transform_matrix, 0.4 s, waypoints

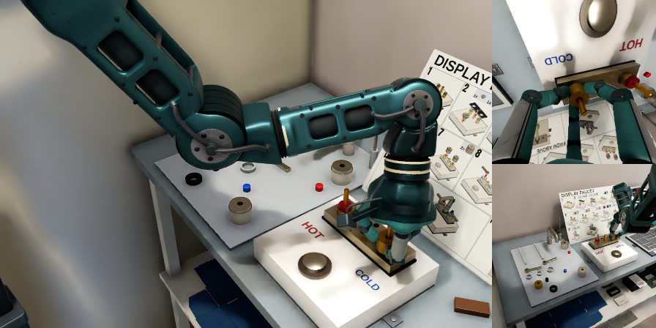R 424 -287 87, 18 16 -97, 72 65 24, 27, tips 0 -15 151, 23 13 152, -20 12 153. Base. Camera -131 -602 693, 52 61 -59, 74 -67 -4
matrix: -0.669 0.721 0.179 0.424 0.743 0.650 0.162 -0.287 0.001 0.241 -0.970 0.087; gripper: 0.027; thumb: 0.000 -0.015 0.151; index: 0.023 0.013 0.152; middle: -0.020 0.012 0.153
base: 0.000 0.000 0.000

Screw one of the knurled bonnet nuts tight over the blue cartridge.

matrix: -0.525 0.823 0.215 0.427 0.851 0.508 0.132 -0.286 -0.001 0.252 -0.968 0.088; gripper: 0.010; thumb: 0.000 0.006 0.138; index: -0.008 -0.004 0.132; middle: 0.014 -0.006 0.130
